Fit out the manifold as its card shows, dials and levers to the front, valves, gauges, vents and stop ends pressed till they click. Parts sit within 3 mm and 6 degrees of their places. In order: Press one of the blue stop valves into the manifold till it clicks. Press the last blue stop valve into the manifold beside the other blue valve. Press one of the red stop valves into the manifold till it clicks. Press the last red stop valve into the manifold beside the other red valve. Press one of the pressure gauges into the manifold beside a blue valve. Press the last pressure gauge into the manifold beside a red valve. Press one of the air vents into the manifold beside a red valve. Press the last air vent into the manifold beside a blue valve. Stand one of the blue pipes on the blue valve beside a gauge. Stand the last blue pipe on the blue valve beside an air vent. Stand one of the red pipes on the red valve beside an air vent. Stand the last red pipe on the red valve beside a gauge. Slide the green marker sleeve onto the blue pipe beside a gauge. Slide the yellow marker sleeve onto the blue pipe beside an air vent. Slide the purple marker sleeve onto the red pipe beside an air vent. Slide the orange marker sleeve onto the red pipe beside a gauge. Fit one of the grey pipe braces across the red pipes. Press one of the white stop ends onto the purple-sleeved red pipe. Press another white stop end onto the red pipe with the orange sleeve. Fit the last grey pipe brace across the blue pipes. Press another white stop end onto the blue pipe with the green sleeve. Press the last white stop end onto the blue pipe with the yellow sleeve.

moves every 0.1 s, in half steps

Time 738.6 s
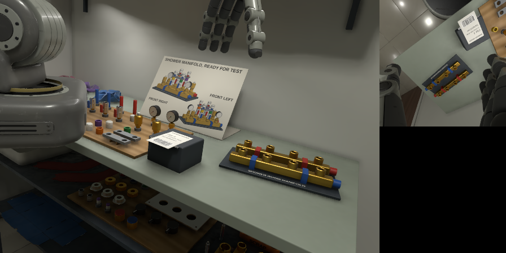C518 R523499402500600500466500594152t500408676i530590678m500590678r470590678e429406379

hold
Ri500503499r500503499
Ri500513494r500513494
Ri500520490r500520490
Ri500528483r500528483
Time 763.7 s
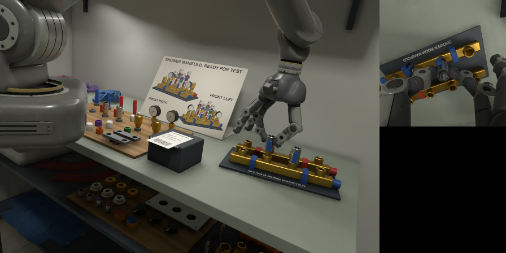C518 R564555425497600501432497573018t500478675i530595676m500519677r470595676e494435380

R500510500
R500510500
R500512500
R498514500
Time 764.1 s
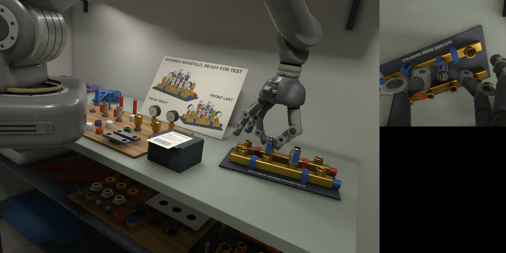C518 R564557425497600501432497573018t500478675i530595676m500519677r470595676e495435380

R498516500
R500514500
R500516500
R498520498
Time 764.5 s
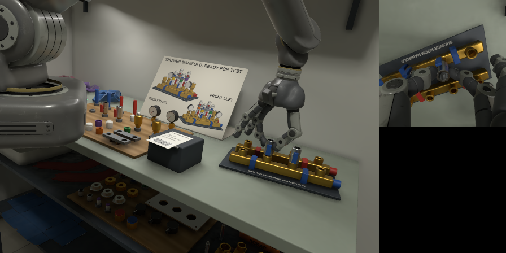C518 R564559425497600501432498573018t500479675i530595676m500520677r470595676e496436381

R498520498
hold
R498512500
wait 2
R498504500
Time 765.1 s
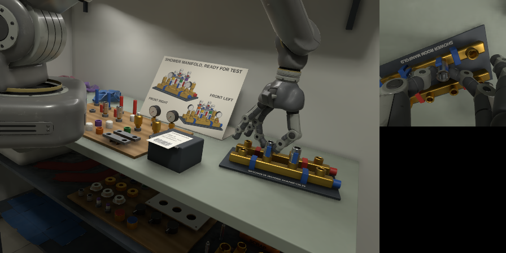C518 R564560425497600501432498573018t500479675i530595676m500519677r470595676e496437380

R498496500
R498496500
R498496500
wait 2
Rt500510497m500485495
Rt500501500m500499500
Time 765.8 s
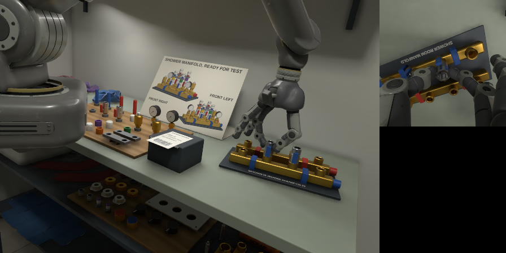C518 R564560425497600501432497573018t500478675i530595676m500520677r470595676e496436380

Rt500499500m500501500
Rt500498500m500502500
Rt500497499m500503499
hold
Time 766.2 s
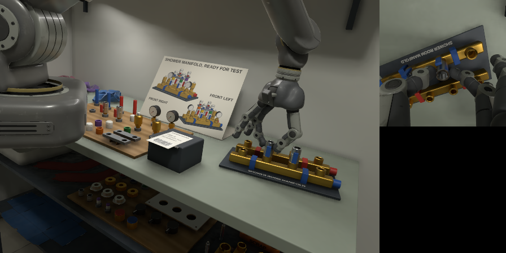C518 R564559425497600501432497573025t500475675i530595676m500523677r470595676e496436380

hold
Rt500499500i500510495r500510495
R498488500t500496501i500517491m500504501r500517491
R496466501t500496501i500521487m500504501r500521487
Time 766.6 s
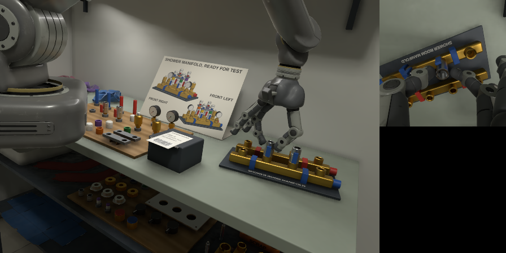C518 R563557425497600501432497573030t500473675i530607671m500525677r470607671e495436380

R480450513i500519487m500504501r500519487
R453446529
R428458545t500496500i500508493m500504500r500508493
R414474553i500504496r500504496
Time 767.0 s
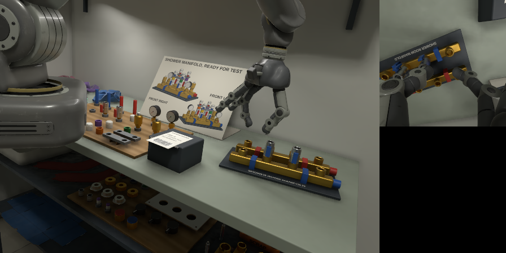C518 R551547433498600501432498573037t500469676i530622659m500529678r470622659e486428382

R410488556500498502500i500503497r500503497
R408496556
R407500558500498500500
R408504556
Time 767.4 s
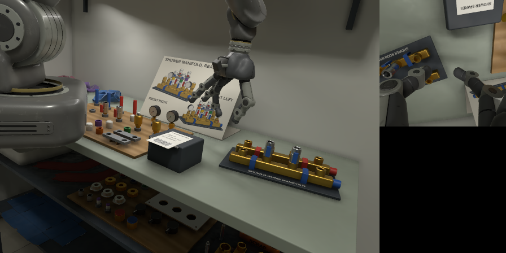C518 R531546445498600501431498572041t500467676i530624657m500531678r470624657e477421386

R408506556
R408508556502498502500
R408508556
R410506556500498500500
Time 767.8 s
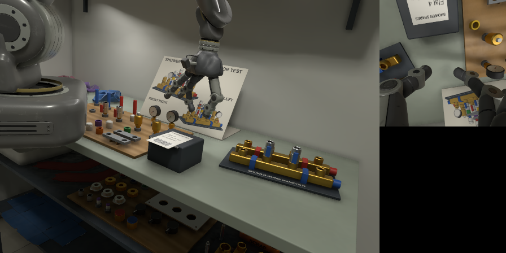C518 R511548458498600501430498571041t500467676i530624657m500531678r470624657e470418392

R410506556
R408508556500498500500
R408508556
R408506556502498500500
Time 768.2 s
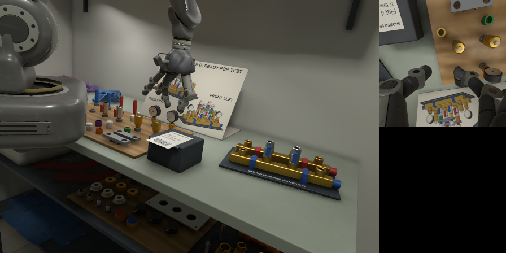C518 R490550471498600500429498571041t500467676i530624657m500531678r470624657e465417399

R408506556502496500500
R408508556
R410508556
R410508556
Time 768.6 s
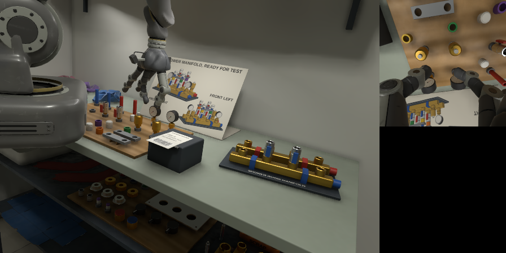C518 R470552483498600501428498570041t500467676i530624657m500531678r470624657e461418407

R408508556502498500500
R408508556
R410510554500498500500
R414512553
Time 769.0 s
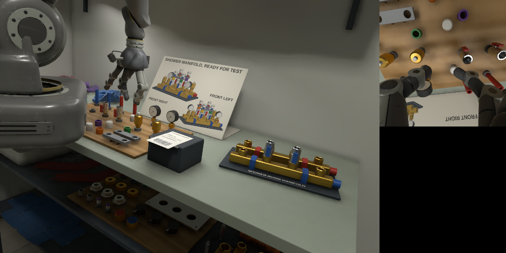C518 R449554496499600500428499569041t500467676i530624657m500531678r470624657e458421418

R426514545
R444514533
R466510519
R489504508
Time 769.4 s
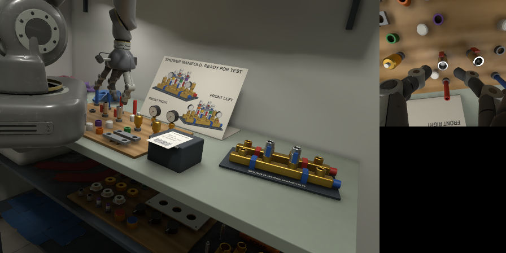C518 R439556502499600500428499569041t500467676i530624657m500531678r470624657e455425426

hold
R500500500502498500500
hold
hold
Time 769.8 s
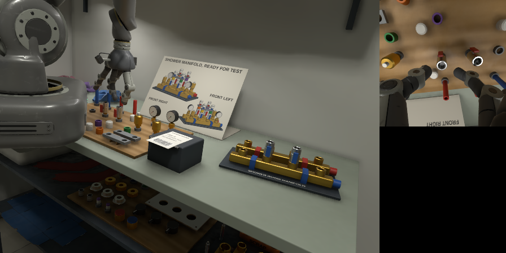C518 R439557502499600501427498568041t500467676i530624657m500531678r470624657e455425426

R502518498
R502534498
R500540500
R500536500t500504500m500496500
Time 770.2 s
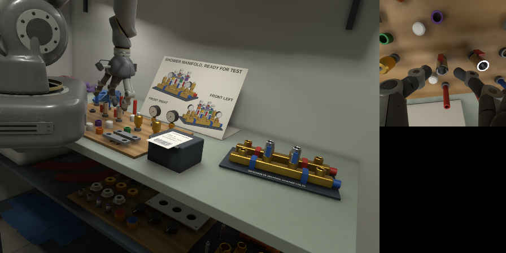C518 R439564502499600501427498568041t500467676i530624657m500531678r470624657e456428429

R500526498t500505500m500495500
R500514498t500508500m500492500
R500508498t500512500m500488500
R500504500t500503499i500500501m500496499r500500501
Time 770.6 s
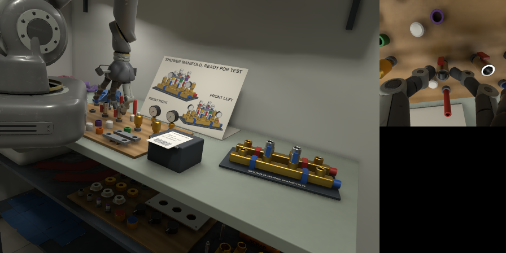C518 R439567502499600501427498568022t500476676i530624657m500522678r470624657e457429432

Rt500509497i500495504m500486495r500495504
R500498500t500515494i500493506m500476490r500493506
Rt500520492i500490508m500471487r500490508
Ri500494505r500494505
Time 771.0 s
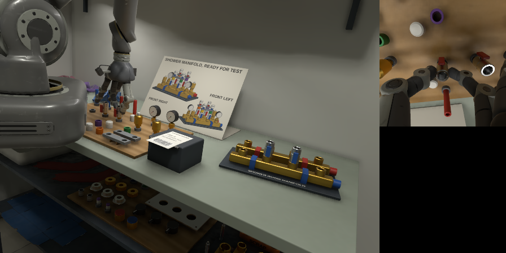C518 R439567502499600501427498568018t500477675i530613667m500519677r470613667e457429432

Rt500520492i500496503r500496503
Ri500498502m500472488r500498502
R500496500
R500482500i500498501m500472487r500498501
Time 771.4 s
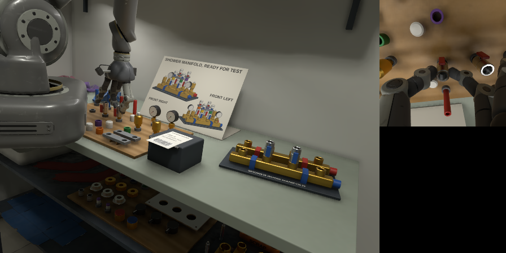C518 R439566502499600501427498568018t500478675i530609670m500519677r470609670e457429431

R502462498
R509440495
R522424489
R546424479
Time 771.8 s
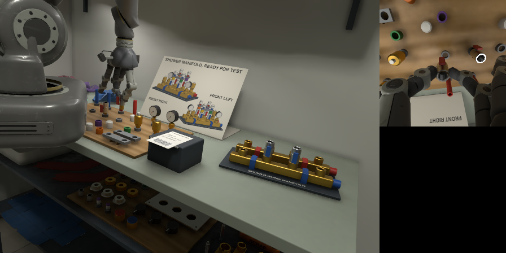C518 R443552501499600502427498568018t500478675i530604673m500520677r470604673e455424424

R570436471500498502500
R585454463
R594468461498498500500
R596480461498498500500
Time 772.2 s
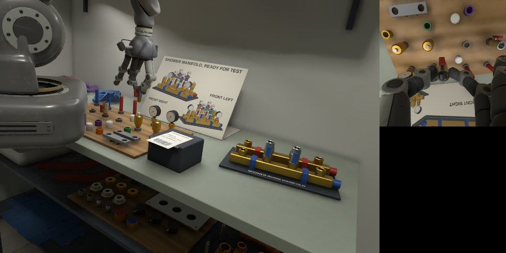C518 R462543492498600502426498567018t500478675i530604673m500520677r470604673e457418411

R596488459498498500500
R596494457500496500500
R596496457500496500500
R596498459
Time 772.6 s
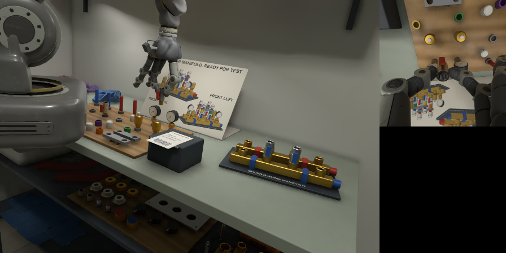C518 R483541483498600502424497565018t500478675i530604673m500520677r470604673e461417404

R598498459498498500500
R596498459498496500500
R596498459500496500500
R598498459500496500500
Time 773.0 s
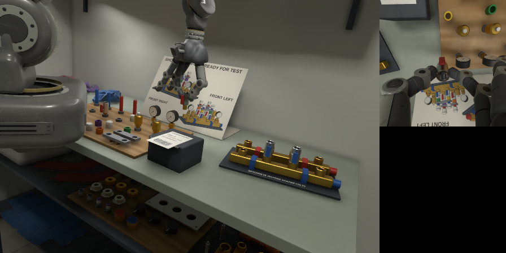C518 R505541474497600501422497563018t500478675i530604673m500520677r470604673e468419399

R596498457498496500500
R596498459
R596498459500496498500
R596498459
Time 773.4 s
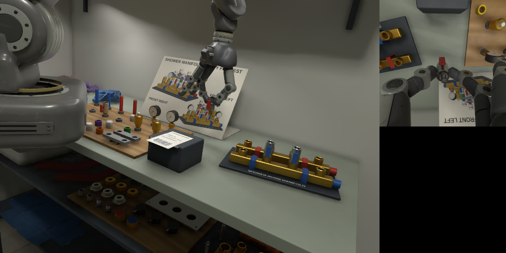C518 R526541465497600501420497560018t500478675i530604673m500519677r470604673e476422395

R596498459500496500500
R596496459
R596498459498498500500
R596498459498496500500
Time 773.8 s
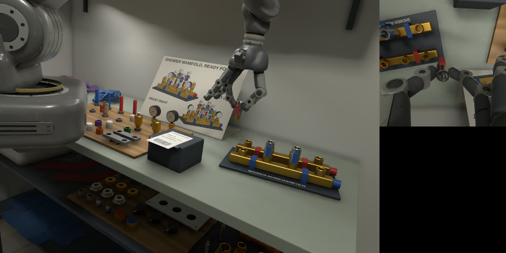C518 R547540455496600500419497558018t500478675i530604673m500520677r470604673e485428392

R596500457500496500500
R596502457
R596504459500498498500
R596510459500496498500
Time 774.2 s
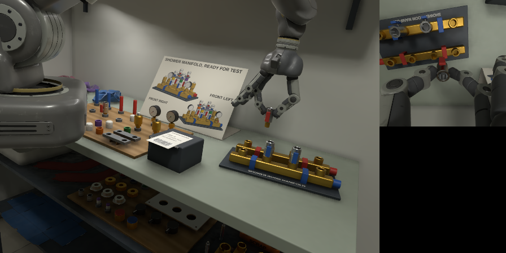C518 R569541446496600501417496556018t500478675i530604673m500520677r470604673e495437391

R594518461
R585530463498498498500
R574542470
R546546481
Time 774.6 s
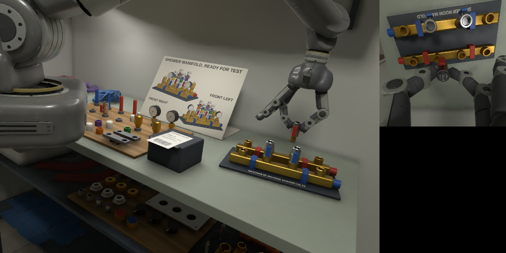C518 R587549438496600500416497555018t500478675i530604673m500519677r470604673e506450391

R522542491500500498500
R504524499
hold
hold
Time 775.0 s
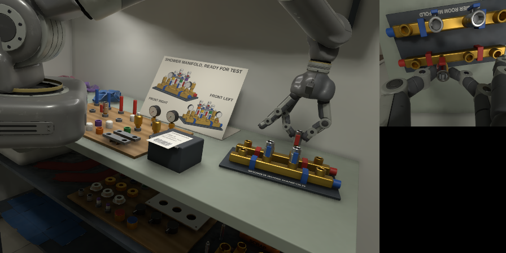C518 R588553438497600500416497555018t500478675i530604673m500520677r470604673e508454391

R500498500
R500500500500498500500
R500504502500490500500
R500508502500482500500
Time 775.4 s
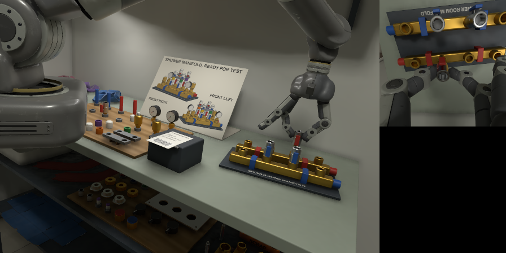C518 R588554438497600500413497550018t500478675i530604673m500520677r470604673e508455391

R500510502500486500500
R500510500
R498510498
R498510498
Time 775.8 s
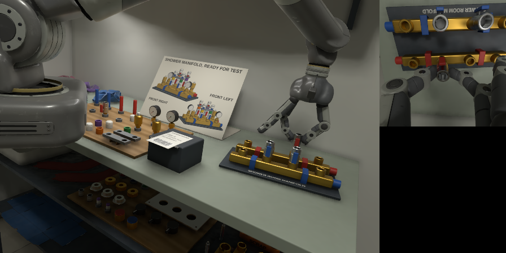C518 R588556438497600500411497546018t500478675i530604673m500519677r470604673e509456391

R500510500
R500512500
R500514500
R500514500
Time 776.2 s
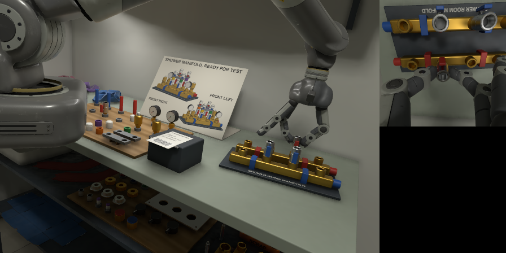C518 R588558438497600500411497546018t500478675i530604673m500520677r470604673e510456391

R500514500
R500516500
R500518500
R500520500
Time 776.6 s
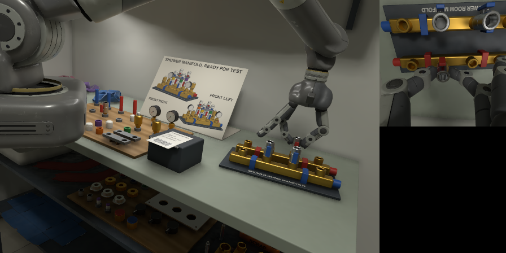C518 R588559438497600500411497546018t500479674i530604673m500520677r470604673e510457391

R498520500
Re505508493
hold
hold
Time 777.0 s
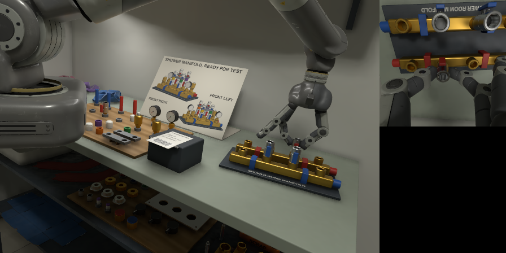C518 R588560438497600500411497546018t500479674i530604673m500520677r470604673e510458390

R500502502
R500496500
R500496500
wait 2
Rt500509497i500502499m500485495r500502499
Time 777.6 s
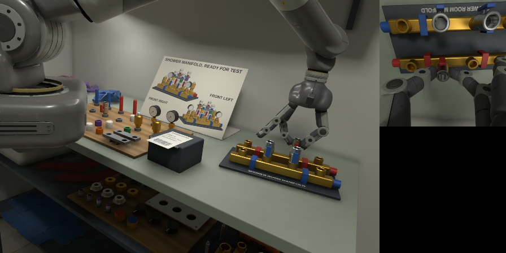C518 R588560438496600500412497546018t500478675i530604673m500520677r470604673e510458390

Rt500500499i500501500m500499500r500501500
Rt500499500m500501500
Rt500498500m500502500
Rt500498500i500499501m500502500r500499501
Ri500500501r500500501
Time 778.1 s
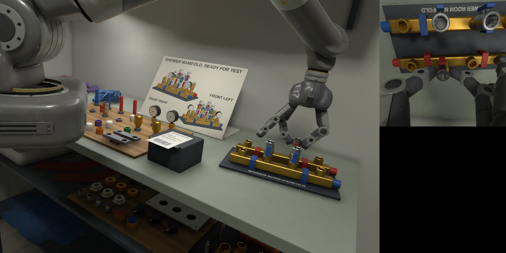C518 R588559438497600500412497546024t500476675i530604673m500523678r470604673e510457390

Ri500502499r500502499
Rt500498500i500508494m500502500r500508494
R498488502t500495500i500512492m500505500r500512492
R496466501i500516488r500516488
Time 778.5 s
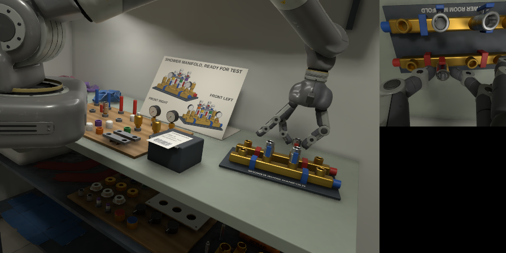C518 R588558438497600500412497547028t500473675i530607671m500525678r470607671e510457390

R478448511t500496501
R448444522i500508494r500508494
R423456534500502500500t500496501i500505496m500504501r500505496
R410472540500504500500i500505496m500503500r500505496
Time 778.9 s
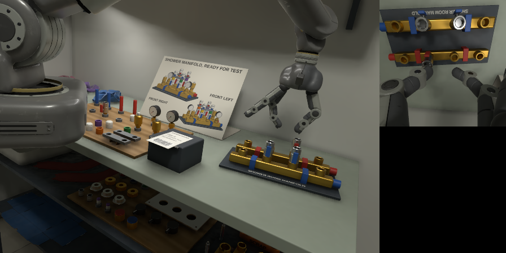C518 R578548443497600500412498547036t500469676i530619662m500528678r470619662e503446390

R404486543500504502500i500505495r500505495
R401494545500504502500i500505496m500501500r500505496
R401500545500504500500
R401502545500504500500i500503497r500503497
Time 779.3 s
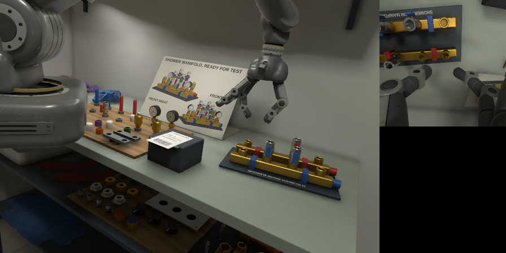C518 R556546452498600500413498550040t500467676i530621660m500531678r470621660e493434391

R401504545500504502500i500504496r500504496
R402506543500504502500
R401506545502506502500
R401504545502506500500
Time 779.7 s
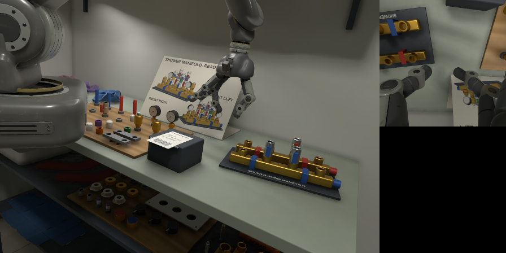C518 R534547463498600500415498553040t500467676i530621660m500531678r470621660e484428395

R404504543500504500500
R402506543500504502500
R401506545500506502500
R401506545500506500500
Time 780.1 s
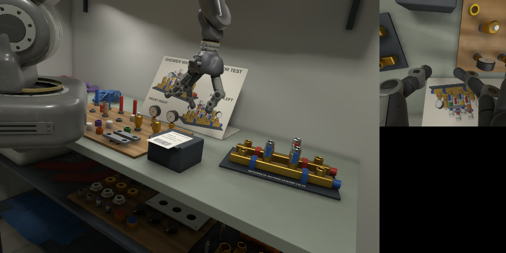C518 R512548472498600500418498557040t500467676i530621660m500531678r470621660e476424400

R402506543500504500500
R404506543502504500500
R404504543502506500500
R401504545
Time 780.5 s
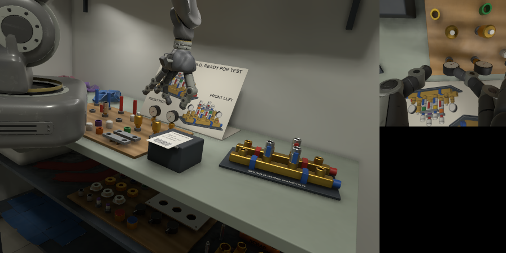C518 R491550482499600501420498560040t500467676i530621660m500531678r470621660e469421406

R401506545500504500500
R402506543500506500500
R402506543
R401506545502504502500
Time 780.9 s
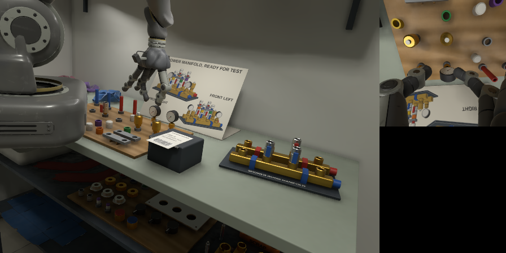C518 R469551492499600501422499563040t500467676i530621660m500531678r470621660e463422414

R403506545502506502500
R404506543500504500500
R402506543500504500500
R401506545502504500500
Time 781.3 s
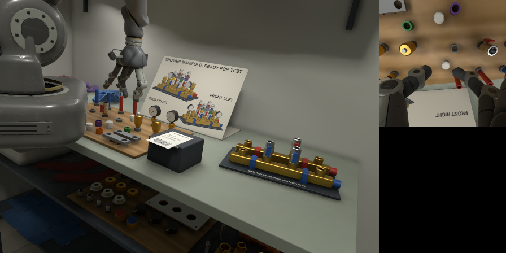C518 R447553502499600501425499566040t500467676i530621660m500531678r470621660e457424423

R404508543502504500500
R408510542
R421512536500502500500
R441514527
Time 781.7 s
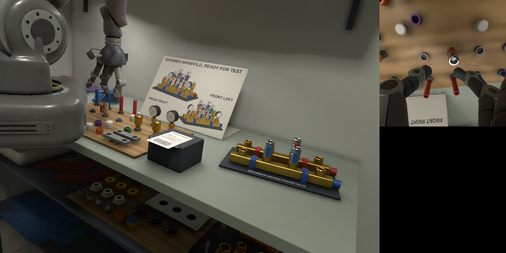C518 R427555511499600501427499568040t500467676i530621660m500531678r470621660e450428433

R465512515
hold
R498500500
hold
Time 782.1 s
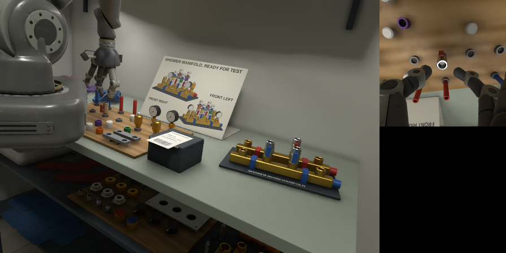C518 R422557513499600501427499568040t500467676i530621660m500531678r470621660e448430436

hold
R500516500502500500500
R500534498502500502500
R500540498
